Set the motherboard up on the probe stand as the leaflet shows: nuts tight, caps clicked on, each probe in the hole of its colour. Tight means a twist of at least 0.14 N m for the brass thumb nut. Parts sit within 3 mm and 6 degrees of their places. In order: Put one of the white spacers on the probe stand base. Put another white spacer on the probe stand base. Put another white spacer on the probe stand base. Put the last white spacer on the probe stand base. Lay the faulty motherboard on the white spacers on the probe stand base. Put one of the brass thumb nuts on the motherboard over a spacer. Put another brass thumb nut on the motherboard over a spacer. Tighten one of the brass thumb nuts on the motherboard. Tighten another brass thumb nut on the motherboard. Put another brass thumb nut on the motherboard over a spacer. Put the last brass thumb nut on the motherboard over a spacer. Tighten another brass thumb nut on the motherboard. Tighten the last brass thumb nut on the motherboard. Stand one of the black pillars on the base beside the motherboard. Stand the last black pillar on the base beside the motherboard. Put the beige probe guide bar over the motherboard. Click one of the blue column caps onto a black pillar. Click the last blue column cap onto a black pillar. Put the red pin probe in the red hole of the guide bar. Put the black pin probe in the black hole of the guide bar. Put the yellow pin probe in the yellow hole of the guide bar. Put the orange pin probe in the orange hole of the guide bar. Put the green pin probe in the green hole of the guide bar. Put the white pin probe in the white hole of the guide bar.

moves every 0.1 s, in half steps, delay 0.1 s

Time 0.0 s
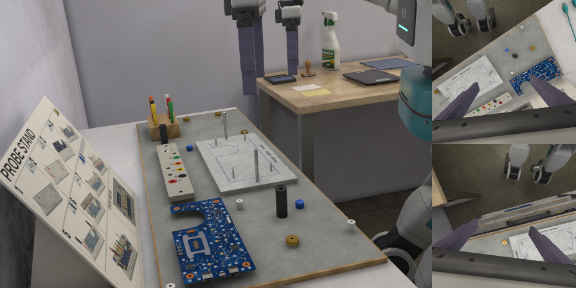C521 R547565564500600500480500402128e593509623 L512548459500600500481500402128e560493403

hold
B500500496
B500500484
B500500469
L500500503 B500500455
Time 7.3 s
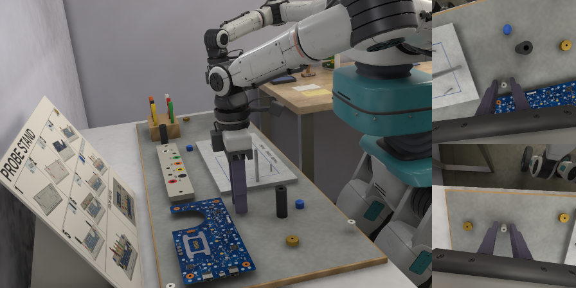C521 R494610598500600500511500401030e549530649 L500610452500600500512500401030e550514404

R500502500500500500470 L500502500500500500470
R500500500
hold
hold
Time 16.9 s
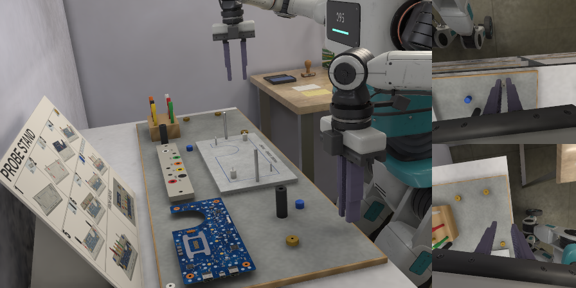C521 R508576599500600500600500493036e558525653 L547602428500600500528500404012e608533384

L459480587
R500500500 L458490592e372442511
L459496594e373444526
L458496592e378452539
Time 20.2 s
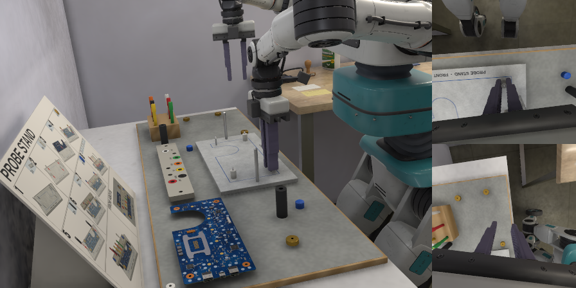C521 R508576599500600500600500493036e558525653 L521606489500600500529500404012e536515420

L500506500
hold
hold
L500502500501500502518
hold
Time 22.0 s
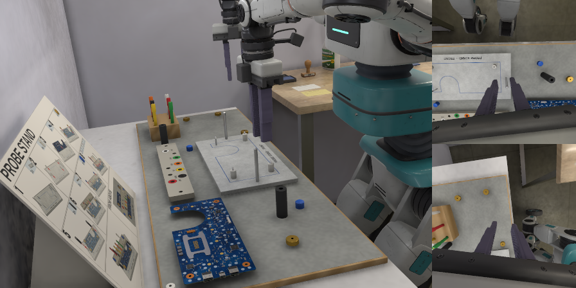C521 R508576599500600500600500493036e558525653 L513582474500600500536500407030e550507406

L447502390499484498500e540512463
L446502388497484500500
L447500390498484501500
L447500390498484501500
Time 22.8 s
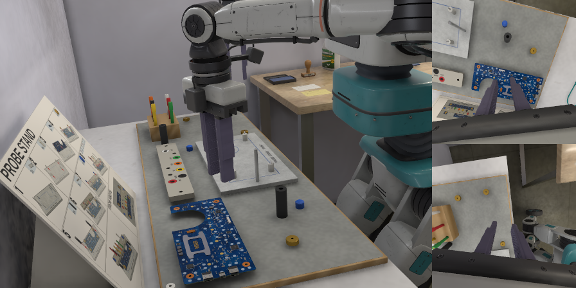C521 R508576599500600500600500493036e558525653 L490582426500600501558501419030e559514397

L444500390497484502500e475500516
L445506394497484502500
L449514399498486501500
L455528414498488501500
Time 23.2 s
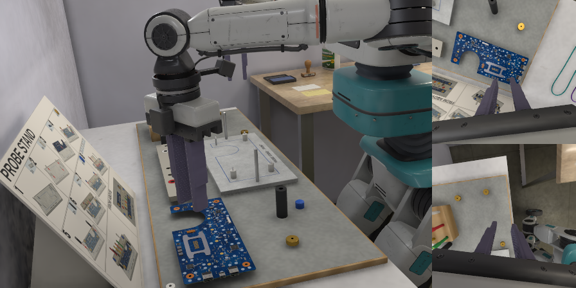C521 R508576599500600500600500493036e558526653 L478583402500600501568501426030e552516402

L463548435496490501500
L474560457496492501500
L484564477497496502500
L490560490
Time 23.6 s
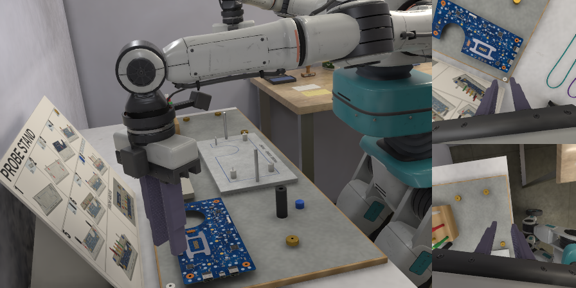C521 R508576599500600500600500493036e558526653 L472594389501600501572500431030e544524408

L495552496
L497536500
hold
hold
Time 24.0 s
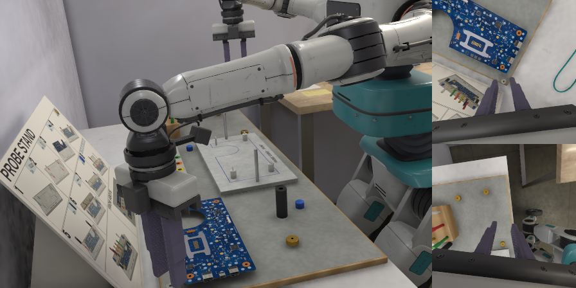C521 R508576599500600500600500493036e558526653 L471603389500600500572500431030e543528408

hold
hold
L500514500
L500528500
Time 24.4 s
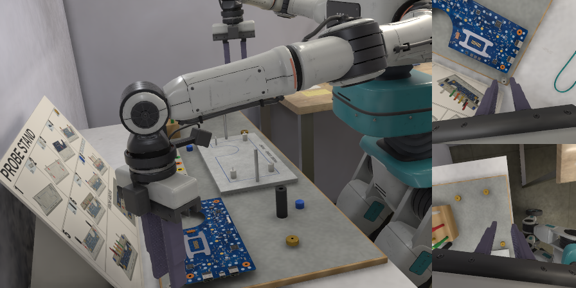C521 R508576599500600500600500493036e558526653 L471604389500600500572500431030e543528408

L500532500
L497526500
L500516500
hold
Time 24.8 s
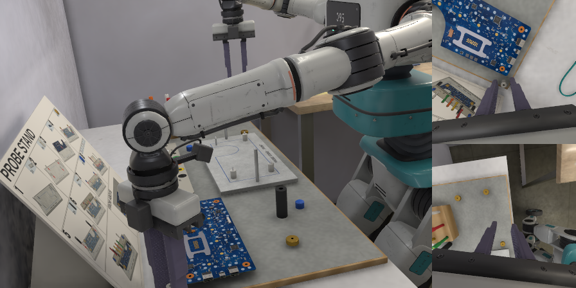C521 R508576599500600500600500493036e558526653 L471610389500600500572500431030e542531409

hold
hold
hold
L500500500500500500470
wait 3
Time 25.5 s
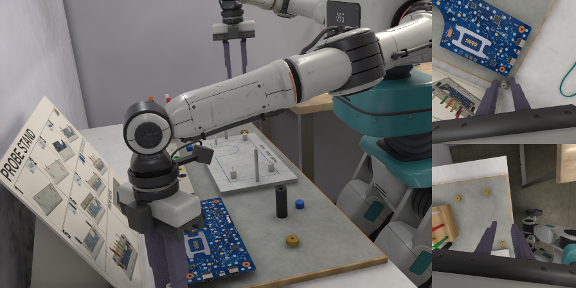C521 R508576599500600500600500493036e558526653 L471610389500600500572500431024e543531409

hold
hold
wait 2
L498472501
L500444507
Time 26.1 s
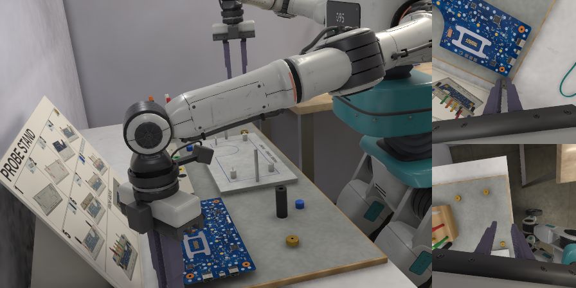C521 R508576599500600500600500493036e558526653 L471610389500600500572500431012e543530409

L505432534
L506440562
L509464587e519464486
L511488601e514472492
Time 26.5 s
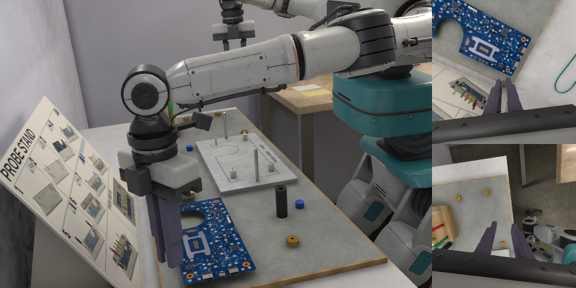C521 R508576599500600500600500493036e558525653 L472596398499600499572500431012e547521405

L512500605
L512502605
L510500606
L510500606
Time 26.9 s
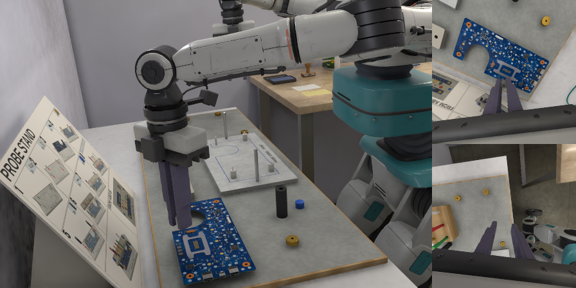C521 R508576599500600500600500493036e558525653 L475596421500600499573500431012e547518406

L512500608
L510500606
L510500606e474488532
L510500606e471488536
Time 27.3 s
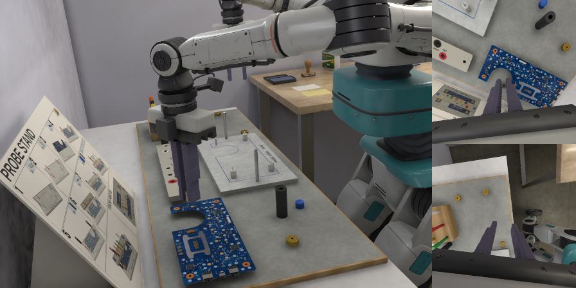C521 R508576599500600500600500493036e558525653 L477596444500600499573500431012e542516411

L510500606e469492540
L512500605e467490546
L512500605
L510500606
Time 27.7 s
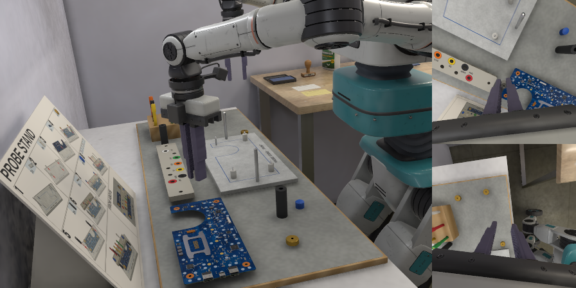C521 R508576599500600500600500493036e558525653 L480596468500600499573500431012e535514421

L510502606
L510500606
L510498606
L510500606
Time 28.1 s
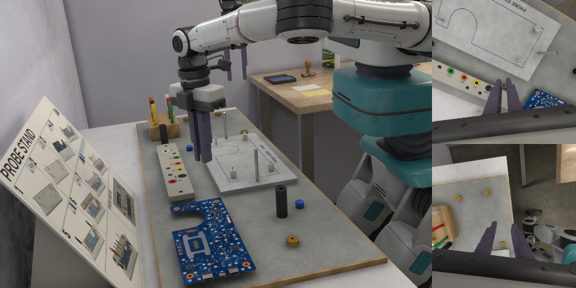C521 R508576599500600500600500493036e558525653 L482596491500600500573500431012e528514436

L511502603
L512500605e481498583
L510500606
L510500606
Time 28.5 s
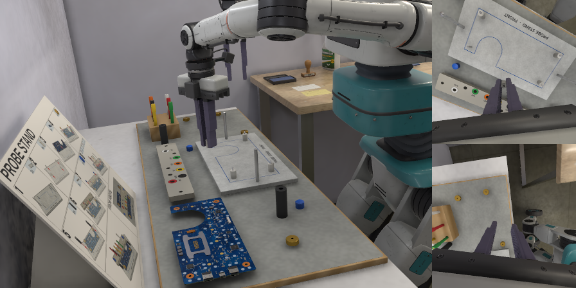C521 R508576599500600500600500493036e558525653 L485596514500600499572499431012e524515455

L509500605
L509502597
L507512574
L504520546
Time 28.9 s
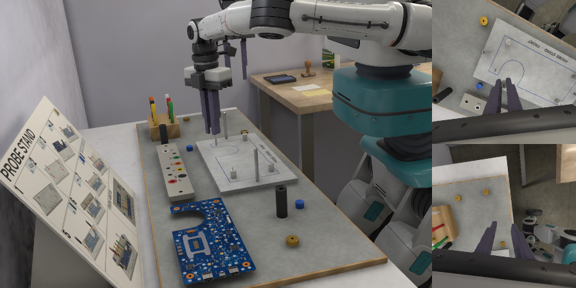C521 R508576599500600500600500493036e558525653 L488596536500600500572499431012e524518473

L501514519
L501504504
L500500500
hold
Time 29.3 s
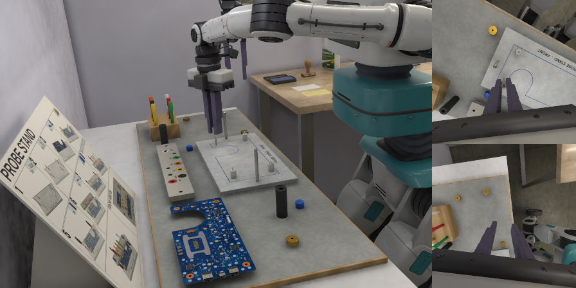C521 R508576599500600500600500493036e558525653 L488599540500600500572500431012e524519475

hold
L500504500
L500508500
L500510500
L500510500
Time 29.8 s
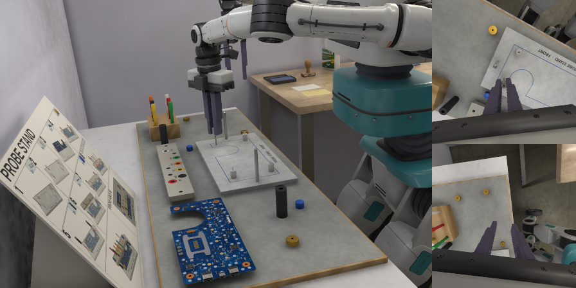C521 R508576599500600500600500493036e558525653 L488600540500600500572500431012e524520475

L498508501496500495500
L498506501492500493500
L498508501494500495500
L498510501
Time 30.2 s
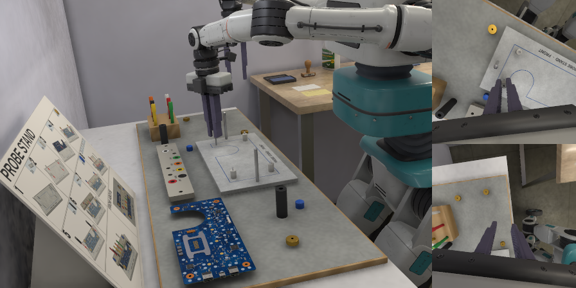C521 R508576599500600500600500493036e558525653 L488601540504600496572495431012e525522480

L498510501504500505500
L500510500508500507500
L500510500506500505500
L500512500
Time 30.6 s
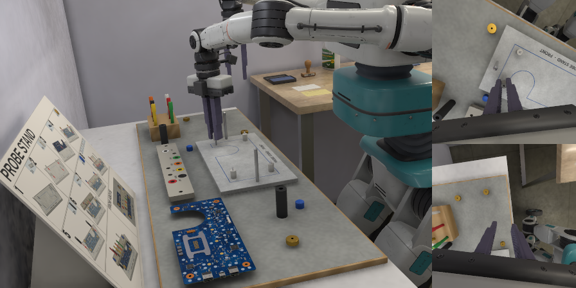C521 R508576599500600500600500493036e558525653 L488604540501600499573499431012e524522476

L500512500501500502500
L500512500
L500510500
L500510500
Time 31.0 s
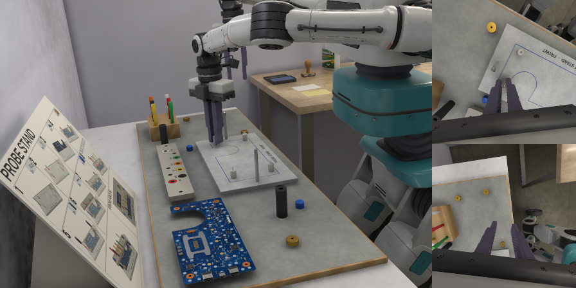C521 R508576599500600500600500493036e558525653 L488606540500600500573500431012e524523476

L500506500
hold
hold
L500500500500500500518
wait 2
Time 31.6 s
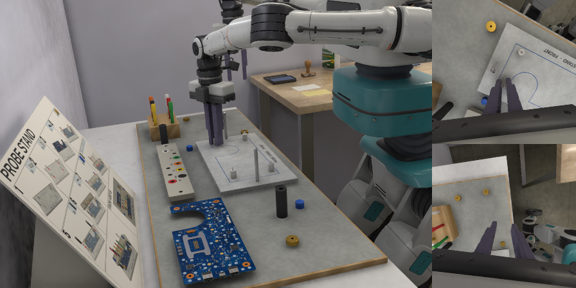C521 R508576599500600500600500493036e558525653 L488607540500600500573500431012e524524476

hold
hold
hold
L500484500
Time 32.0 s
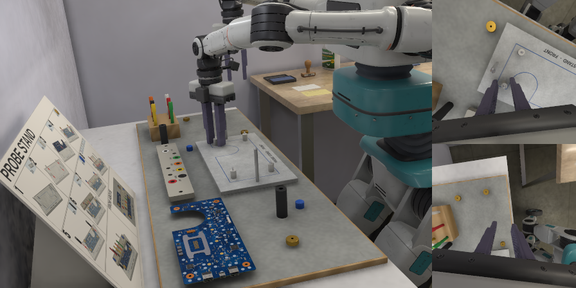C521 R508576599500600500600500493036e558525653 L488607540500600500573500431030e524524476

L500458500
L499438481500496500540
L498432450500488500540
L498446415500480500540e502454417
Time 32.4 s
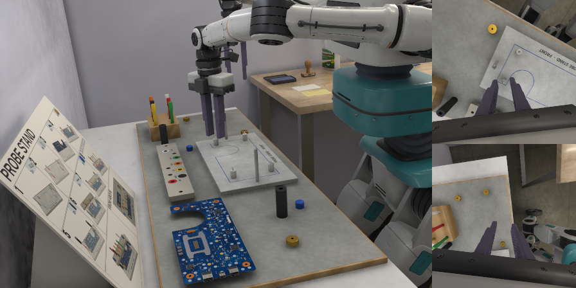C521 R508576599500600500600500493036e558525653 L488597537499600500574500433030e524517470

L498474388499474498540e506464399
L497496374500470497540e512478390
L496502372500468497540
L497502371499470498539
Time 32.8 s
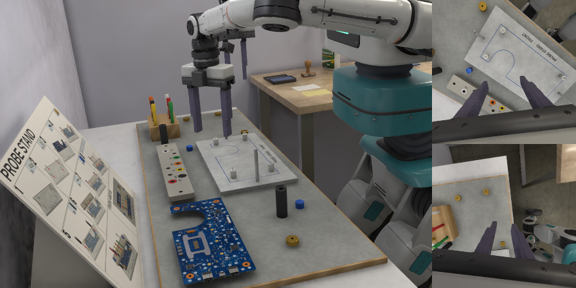C521 R508576599500600500600500493036e558525653 L487592513500600501586501449099e526511446

L497500371499470498500
L496500369499468498500
L495500370499468498500
L496500372499470498500e547498421
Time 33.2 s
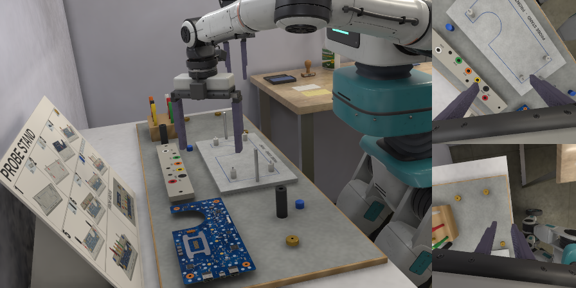C521 R508576599500600500600500493036e558525653 L486592484500600501596501471128e534511425

L497500371497470500500e548498430
L496500372497470500500e550500436
L496500372500470500500
L496500372500470500500
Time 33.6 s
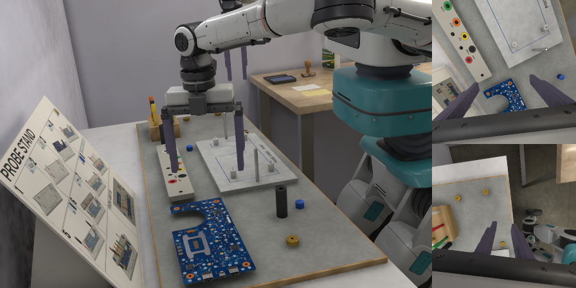C521 R508576599500600500600500493036e558525653 L485592456500600500600500494128e545511410

L496500372499470498500
L497512384497472500500
L498532402497476500500
L498546432500484500500
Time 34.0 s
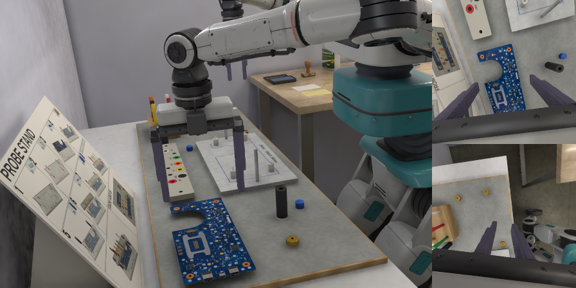C521 R508576599500600500600500493036e558525653 L484594430500600500599500516128e553515401

L498550467500492500500e499518496
L499538491e494510502
L500518500e498502501
hold
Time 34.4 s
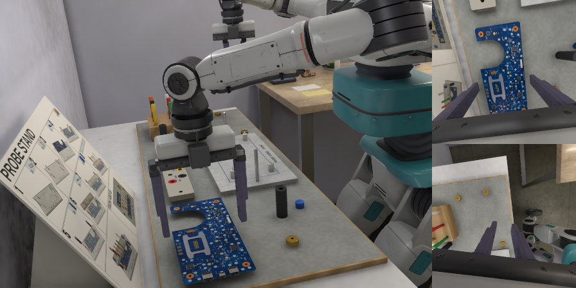C521 R508576599500600500600500493036e558525653 L483603423500600501598499521128e553518401

hold
hold
L500514500
L500528500
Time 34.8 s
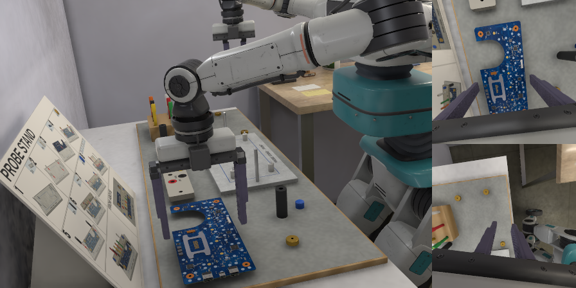C521 R508576599500600500600500493036e558525653 L483603423500600500598500521128e553518401

L500532500
L500526500
L501514502
hold
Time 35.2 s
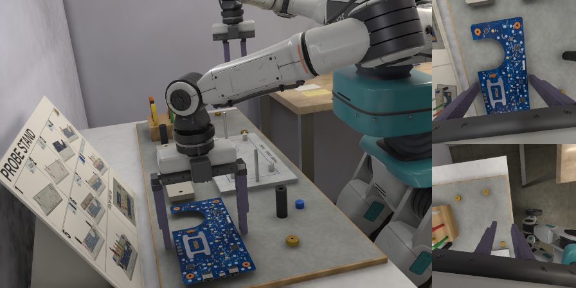C521 R508576599500600500600500493036e558525653 L484609423500600500598500521128e552521401

hold
hold
L500500500500500500460
L500500500500500500460
L500500500500500500460
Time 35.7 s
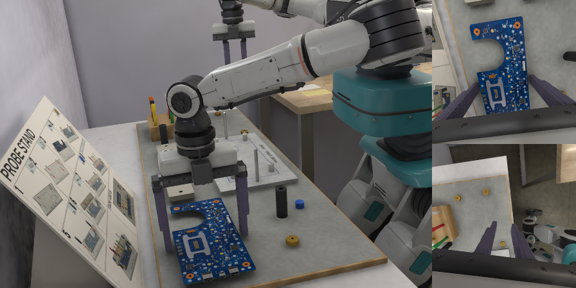C521 R508576599500600500600500493036e558525653 L484610423500600500598500521119e552521401

L500500500500500500460
L500500500500500500490
L500500500500500500490
L500500500500500500490
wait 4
L500474500
L500444500
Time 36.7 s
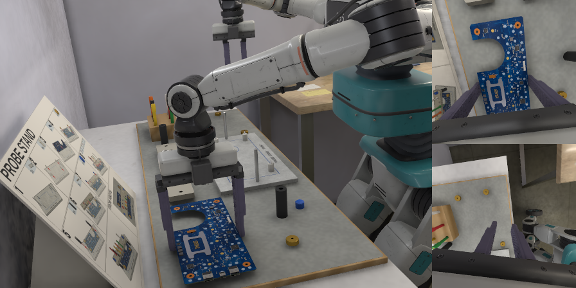C521 R508576599500600500600500493036e558525653 L484609423500600500598500521115e552520401

L498416501
L501404504
L504408519
L508424539e503460510
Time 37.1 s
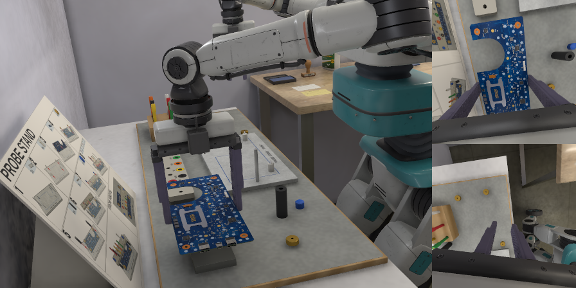C521 R508576599500600500600500493036e558525653 L484591424500600500598500521115e555513401

L514456567
L519486590
L521500601
L523500602
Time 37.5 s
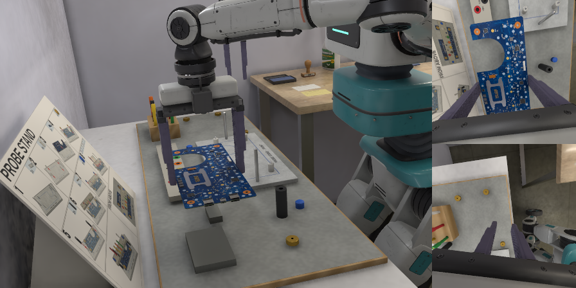C521 R508576599500600500600500493036e558525653 L487583440500600500598500521115e552508404

L521500601
L521500601e470482537
L521500601e468482541
L524498601e467484544
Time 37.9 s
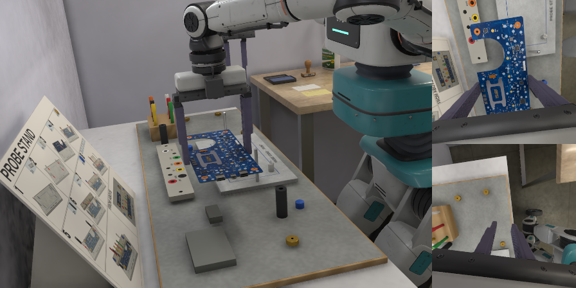C521 R508576599500600500600500493036e558525653 L492583462500600500598500521115e545504412

L524500601e465484550
L521500601
L521500601
L521500601
